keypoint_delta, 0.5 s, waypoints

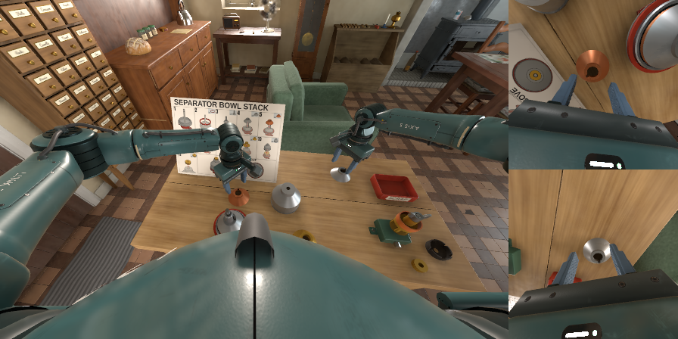R 333 482 427, 0 100 -1, -47 1 88, 59. L -65 491 342, 0 100 0, -73 0 -68, 59. Base. Head 0 50. Camera 572, 0 77 64, 100 0 0

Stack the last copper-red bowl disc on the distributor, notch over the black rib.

R537508519504500505494499500 L500500500500499500500499500 B500500500
